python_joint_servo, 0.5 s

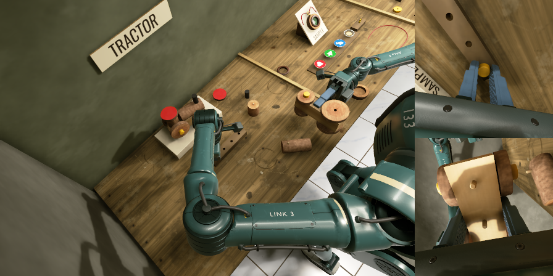R joints 27 54 -57 125 -40 28 1, 318 -11 140, 3 100 -1, -1 -1 -100, 47. L joints 101 51 -117 97 -86 71 -89, 479 280 47, 1 0 -100, -74 68 0, 17. Torso joints 347. Base. Camera 140 469 827, 45 -24 -86, -68 -72 -16
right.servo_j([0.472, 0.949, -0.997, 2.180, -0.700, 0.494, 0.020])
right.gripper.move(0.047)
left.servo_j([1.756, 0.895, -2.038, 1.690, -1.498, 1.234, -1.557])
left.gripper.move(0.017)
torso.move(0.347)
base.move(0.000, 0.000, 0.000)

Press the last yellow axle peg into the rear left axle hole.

right.servo_j([0.472, 0.949, -0.995, 2.181, -0.698, 0.494, 0.019])
right.gripper.move(0.037)
left.servo_j([1.787, 0.904, -2.022, 1.701, -1.480, 1.273, -1.560])
left.gripper.move(0.000)
